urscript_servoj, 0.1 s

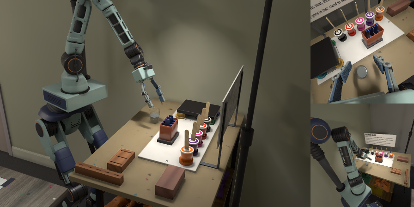R joints -64 11 -23 139 -78 19 116, 414 202 136, 57 -1 -82, -1 -100 0, 80. Torso joints 328. Base. Camera 1317 -922 775, -57 71 -41, 77 64 2
servoj([-1.1225, 0.1911, -0.4083, 2.4345, -1.3638, 0.3310, 2.0195])
rq_move(107)
set_torso([0.328])
set_base([0.000, 0.000, 0.0000])

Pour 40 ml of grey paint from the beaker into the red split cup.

servoj([-1.2282, 0.2456, -0.3903, 2.4766, -1.5833, 0.4254, 2.3970])
